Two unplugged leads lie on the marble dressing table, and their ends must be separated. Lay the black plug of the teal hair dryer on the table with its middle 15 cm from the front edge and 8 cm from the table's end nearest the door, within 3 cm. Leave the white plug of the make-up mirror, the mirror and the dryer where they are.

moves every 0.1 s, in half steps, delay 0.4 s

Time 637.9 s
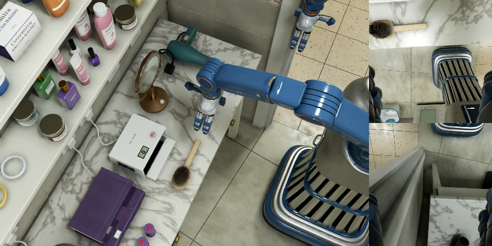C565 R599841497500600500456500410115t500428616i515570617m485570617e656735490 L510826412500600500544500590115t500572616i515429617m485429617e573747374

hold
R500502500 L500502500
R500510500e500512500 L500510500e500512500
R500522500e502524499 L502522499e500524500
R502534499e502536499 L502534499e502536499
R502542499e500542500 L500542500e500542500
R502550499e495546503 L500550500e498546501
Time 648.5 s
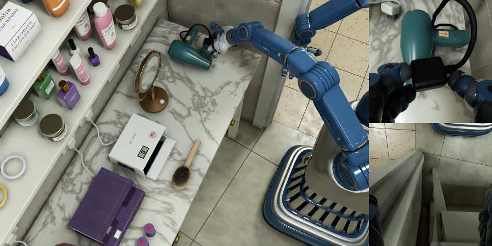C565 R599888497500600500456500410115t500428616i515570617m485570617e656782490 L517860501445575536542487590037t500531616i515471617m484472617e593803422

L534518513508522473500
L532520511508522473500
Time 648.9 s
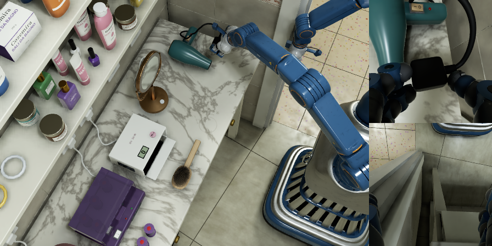C565 R599888497500600500456500410115t500428616i515570617m485570617e656782490 L525864504468582548552473581037t500531616i515471617m484472617e585803416

L531522510508522473500
L530524508508522473500
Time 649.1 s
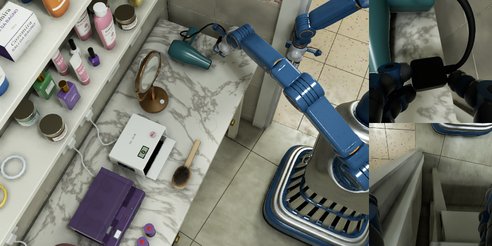C565 R599888497500600500456500410115t500428616i515570617m485570617e656782490 L528866506481583552555465576037t500531616i515471617m484472617e581806414

L527524508507520475500
L525526507507518478500
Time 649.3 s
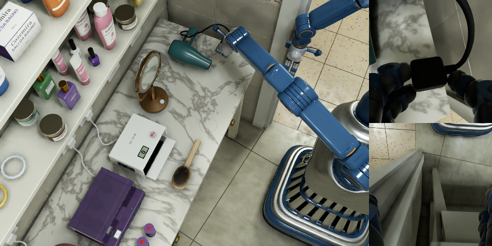C565 R599888497500600500456500410115t500428616i515570617m485570617e656782490 L532868507493583556558458570037t500531616i515471617m484472617e577809412

L523528508506516481500
L522534507507512485500
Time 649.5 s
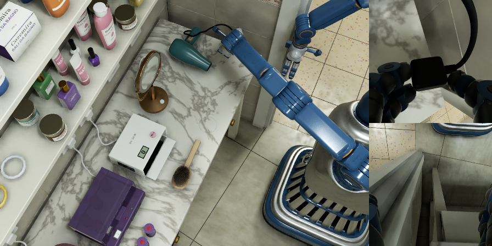C565 R599888497500600500456500410115t500428616i515570617m485570617e656782490 L536872508510581558558448562037t500531616i515471618m485471618e572817412

L519538506505508489500
L515538504501506494500
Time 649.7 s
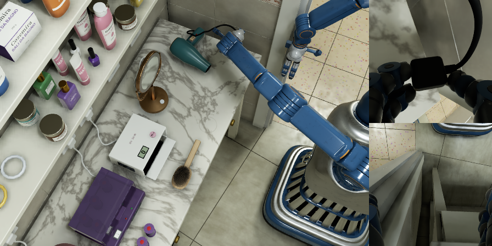C565 R599888497500600500456500410115t500428616i515570617m485570617e656782490 L538874509518579559558443558037t500531616i515471618m485471618e571820413

L508532501
L504518499
